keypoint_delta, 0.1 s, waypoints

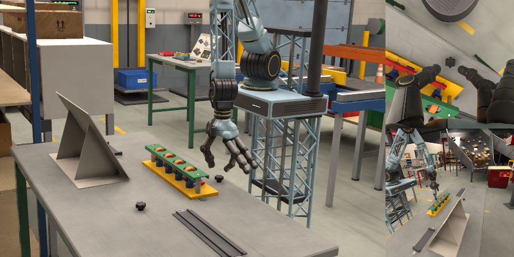R 115 577 1655, -1 100 0, 85 1 -53, 39, tips 0 -33 175, 30 124 157, 0 29 178, -30 124 158. Base. Camera 645, 1 26 97, 100 -3 0

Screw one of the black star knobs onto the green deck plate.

R501509501495501501504500498t500498500i500501499m500503501r500501499 B500500500
